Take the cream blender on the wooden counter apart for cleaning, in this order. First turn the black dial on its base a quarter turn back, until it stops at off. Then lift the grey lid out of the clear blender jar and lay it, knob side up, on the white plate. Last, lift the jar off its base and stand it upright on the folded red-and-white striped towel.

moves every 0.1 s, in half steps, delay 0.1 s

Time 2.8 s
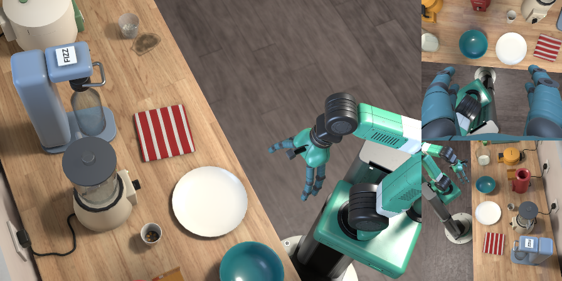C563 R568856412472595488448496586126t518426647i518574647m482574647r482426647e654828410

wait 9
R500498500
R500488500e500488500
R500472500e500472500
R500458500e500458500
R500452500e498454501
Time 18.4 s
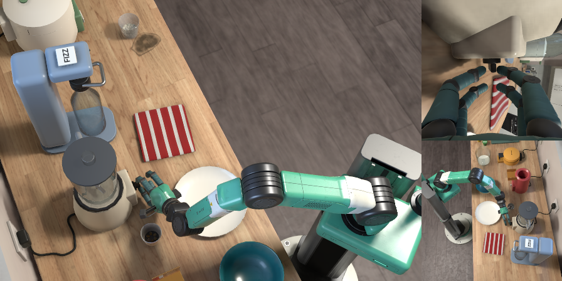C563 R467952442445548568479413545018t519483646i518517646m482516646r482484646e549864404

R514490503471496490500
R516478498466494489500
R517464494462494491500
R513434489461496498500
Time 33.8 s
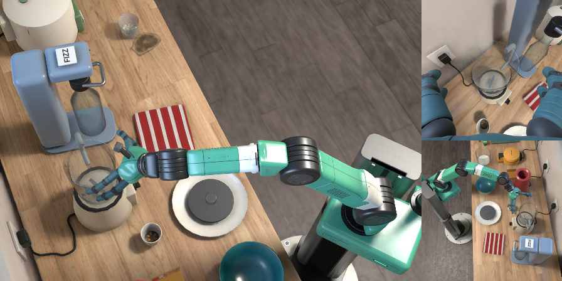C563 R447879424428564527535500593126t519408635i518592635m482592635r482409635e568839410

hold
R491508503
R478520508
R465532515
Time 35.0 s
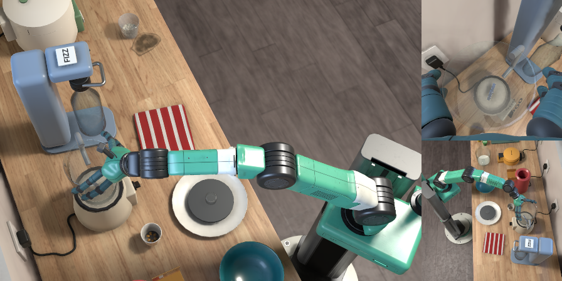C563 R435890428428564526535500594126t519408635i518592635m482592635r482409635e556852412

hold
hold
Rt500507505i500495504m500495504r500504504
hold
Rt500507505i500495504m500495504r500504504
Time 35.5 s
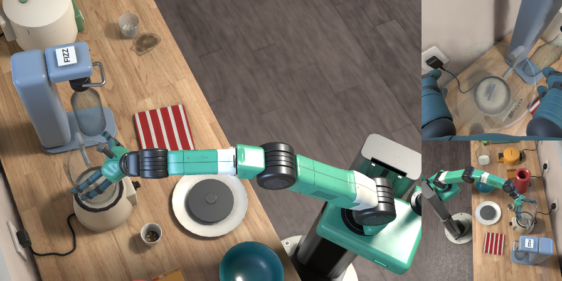C563 R435890429428564526535500594126t519409636i518591636m482591636r482409635e556852412

Rt500506504i500494504m500494504r500507504
Rt500505503i500494504m500494504r500507505
Rt500505503i500494504m500494504r500507505
Rt500499499i500495503m500495503r500505503
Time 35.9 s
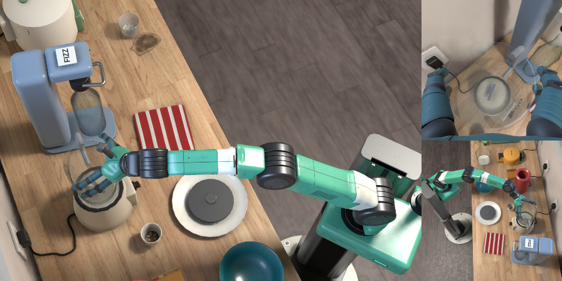C563 R435890428428564526535500594126t519418642i518583641m482583641r482417641e556852412

Ri500494503m500495503r500508504
Ri500494503m500495503r500508503
Ri500495503m500495503r500501501
Ri500501500m500495503
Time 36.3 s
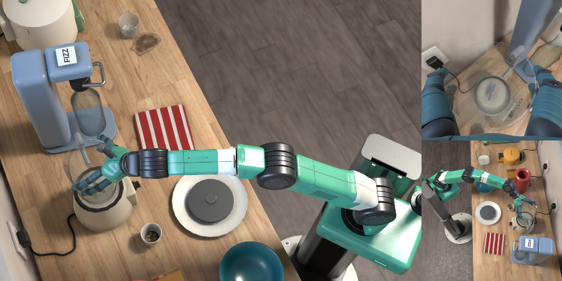C563 R436890428428564526535500594126t519417641i518579644m482578645r482423645e556852412

Rm500494501
Rm500494501r500501500
Rm500495500
hold
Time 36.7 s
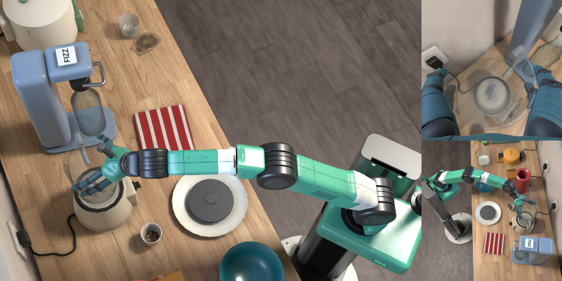C563 R435890429428564526535500594126t519417641i518580644m482570646r482421644e556852412

Rt500512505i500483506m500486504r500517506
Rt500522508i500468508m500470505r500532508
Rt500529509i500456508m500457504r500545508
R500498500m500456504r500542507
R500490500i500462507m500456503
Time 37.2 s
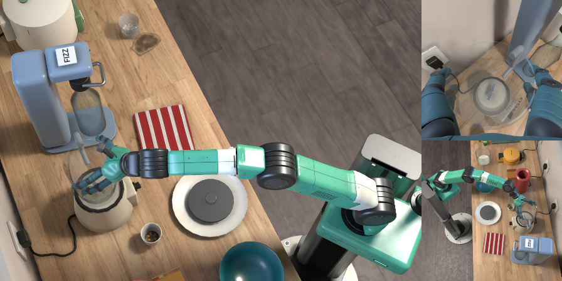C563 R436889428428564527535500594126t519421643i518573646m482569647r482426646e556852412

R498480501
R498466501m500458504
R504460505
R511458511501502502500
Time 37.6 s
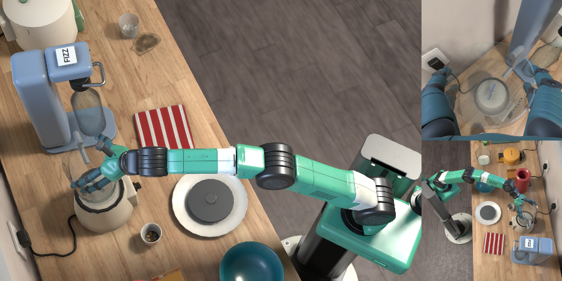C563 R435885429428564526535500594126t519422644i518573645m482569647r482427646e556852412

R521464527501506502500m500455503r500539506
R531474544501508502500
R545486562500512500500
R556496575500514500500m500457503
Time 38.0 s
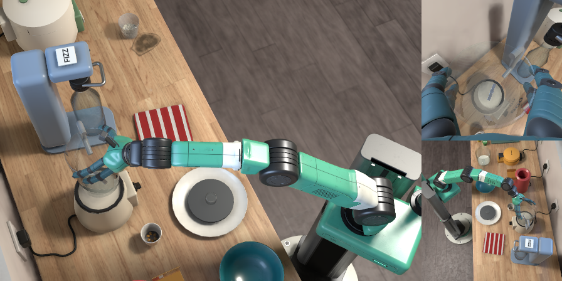C563 R439880434429564529538500593126t519422644i518574645m482569647r482427646e559848414

R562502581500516500500
R567508584500516500500
R568514586500516500500t500525507m500456503
R568522586502516499500
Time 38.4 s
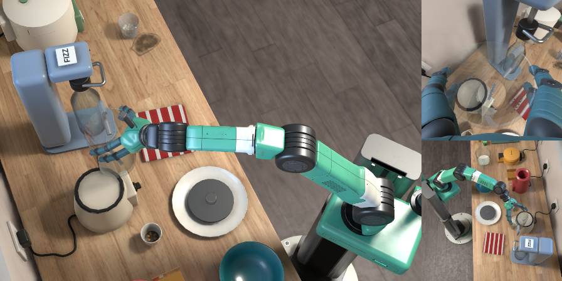C563 R451880450432564536547501588126t519422644i518574645m482569647r482427646e569838419

R568528586502516499500
R567532582500514500500
R564536581500514500500
R564542581499516498500
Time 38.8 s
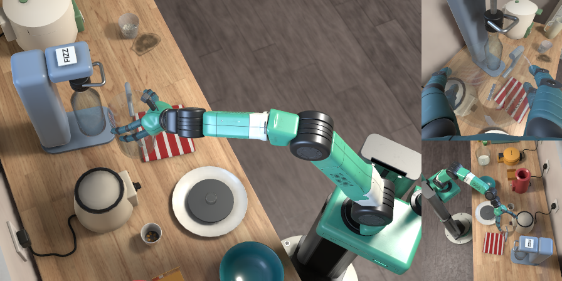C563 R466887470437564544557501582126t519422644i518574645m482569647r482427646e579831426

R561546578500516500500
R559554574502516499500
R548560561502512499500
R533564543502510499500
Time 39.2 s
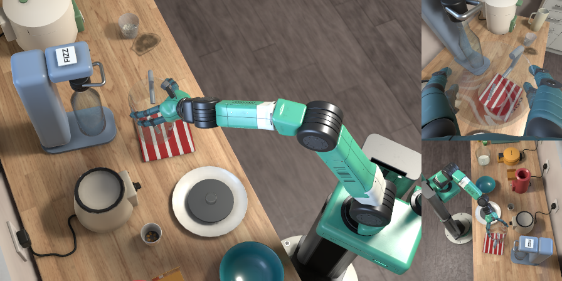C563 R477896484441564550565500576126t519422644i518574645m482569647r482427646e582830430

R518562525
R510554509
R505542502
R504530499t500524506i500461507m500455503
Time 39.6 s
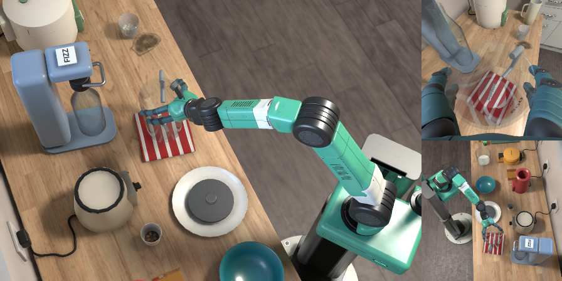C563 R482910490444564552568500573126t519422644i518574645m482569647r482427646e579833434

R501518497
hold
hold
hold
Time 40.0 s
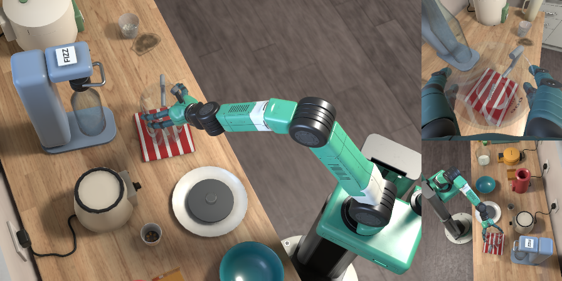C563 R483914490444564552568500573126t519422643i518573645m482569647r482427646e578834434

hold
hold
R501496502
hold
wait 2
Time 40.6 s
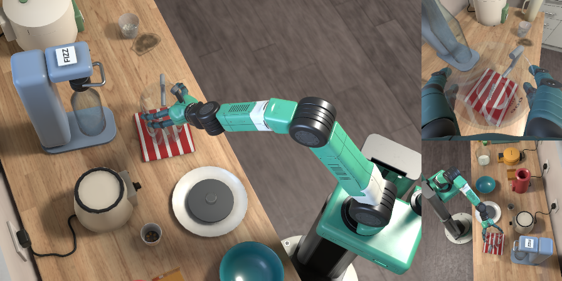C563 R482913490444564552568500573126t519422643i518573645m482569647r482427646e578834434

R501500497
R502504499
R502508499
R500510500m500454503
R500510500
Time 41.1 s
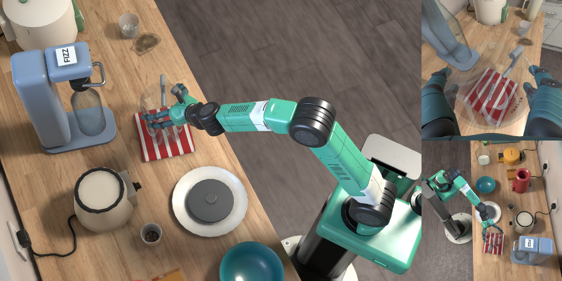C563 R483914490444564553568500573126t519422643i518573645m482569647r482427646e578834434

R500510500
R502508499
R502508499
R501510497
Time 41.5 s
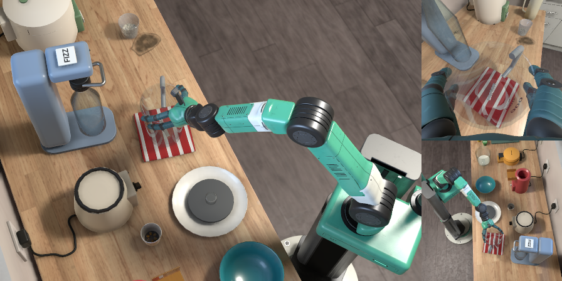C563 R483917490444564553568500573126t519422643i518573645m482569647r482427646e577835435

R500512500
R500514500
R500498500t500523507r500538507
hold
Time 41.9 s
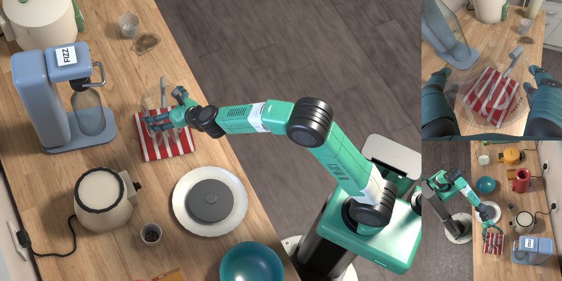C563 R483918490443563553568500573126t519422643i518573645m482569647r482427646e576835435

hold
hold
hold
hold
R500502500t500517506i500471506m500466504r500529506
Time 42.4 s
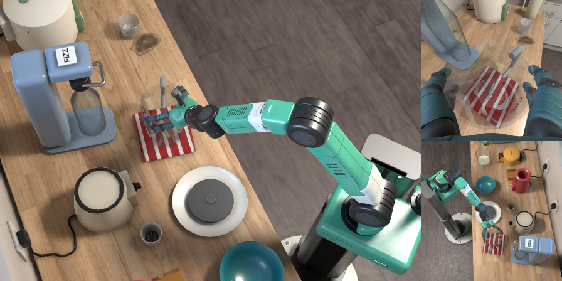C563 R483917490444564553568499573126t519421643i518573646m482568648r482426646e577835435

Rt500506502i500491503m500489503r500510503
R500500500t500499500i500501500m500501500r500499500
Rt500497499i500503500m500503500r500497499
Rt500496498i500504499m500505499r500496498
Rt500488491i500514491m500519489r500485490
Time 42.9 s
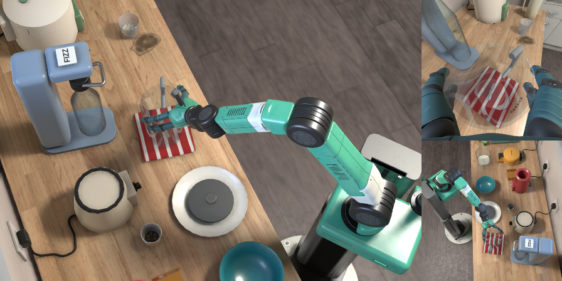C563 R483917490444564553568499573126t519418642i518578644m482571647r482423645e576835435

Rt500487490i500518487m500524484r500480486
Rt500492494i500515489m500517488r500487491
Rt500499499i500506496m500508495r500495497
Rm500501500r500501501
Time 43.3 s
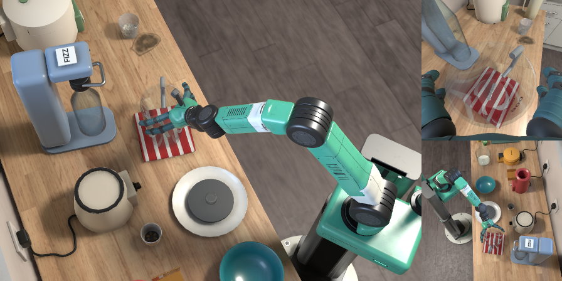C563 R483917490444564553568500573126t519406633i518593634m482592635r482407634e576835435

R500498500i500499501
R505488496t500501501
R510474492r500501500
R514458486
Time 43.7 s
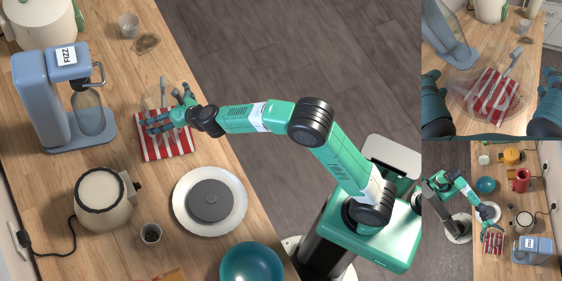C563 R483915490444564553568500573126t519408635i518592635m482592635r482408635e578834434

R517444483i500499500
R522434479
R526428478
R524428478
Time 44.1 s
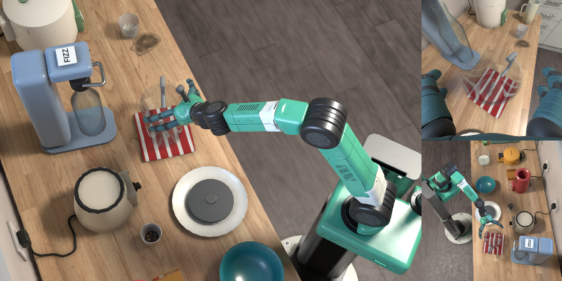C563 R487904486444564553568500573126t519408635i518591635m482592635r482409635e584829431

R523436481
R517448483
R512462487
R506478493
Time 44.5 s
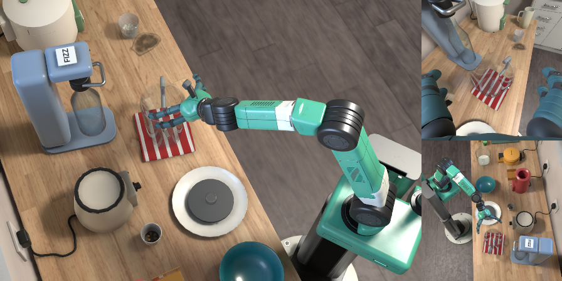C563 R491892482444564553568500573126t519408635i518591635m482592635r482409635e592824427

hold
hold
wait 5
R500502500
hold
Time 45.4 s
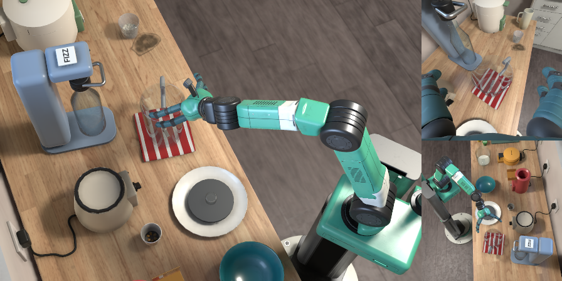C563 R492890482444564553568500573126t519408635i518591635m482592635r482409635e594823426

hold
hold
hold
hold
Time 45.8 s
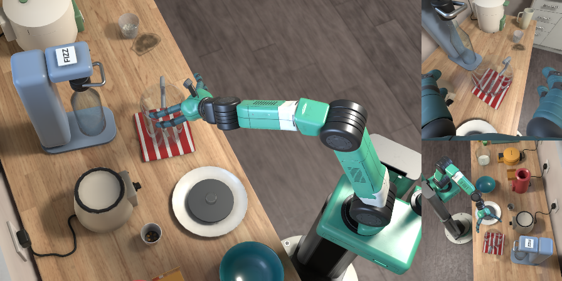C563 R492890482444564553568500573126t519408635i518591635m482592635r482409635e594823426

hold
hold
hold
hold
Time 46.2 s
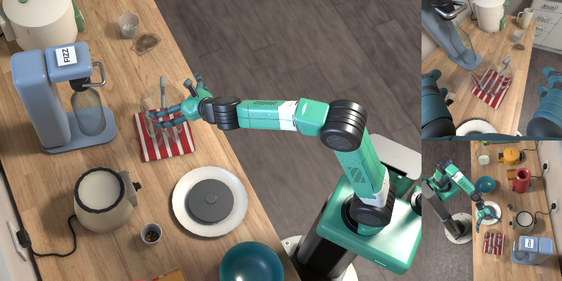C563 R492890482444564553568500573126t519408635i518591635m482592635r482409635e594823426

hold
hold
hold
hold
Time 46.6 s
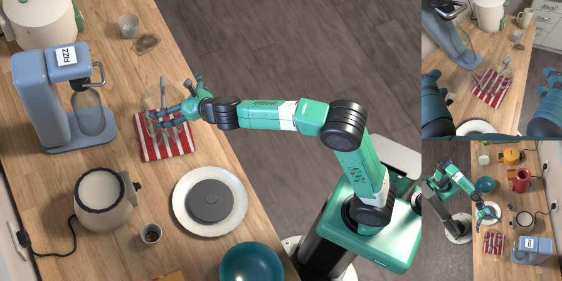C563 R492890482444564553568500573126t519408635i518591635m482592635r482409635e594823426

hold
hold
hold
hold
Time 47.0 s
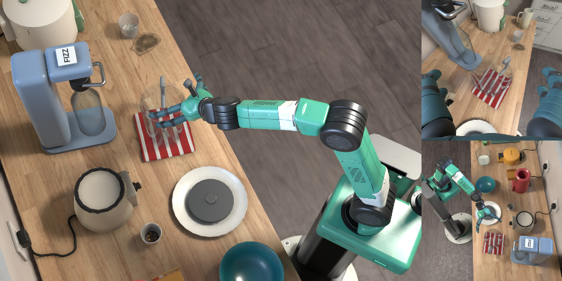C563 R492890482444564553568500573126t519408635i518591635m482592635r482409635e594823426

done
